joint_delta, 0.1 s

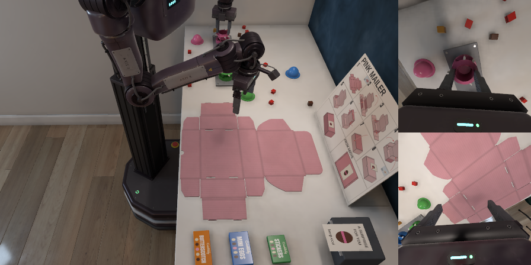R joints 3 -2 -36 110 0 -113 37, 375 2 984, 0 0 -100, 0 -100 0, 110. L joints 46 115 -127 108 -12 -1 -3, 35 538 870, 0 0 -100, 98 20 0, 46. Torso joints 866. Base. Camera 630 -743 1698, -33 57 -75, 87 49 -1

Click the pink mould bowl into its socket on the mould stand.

L507471477479520499509494 B500500500
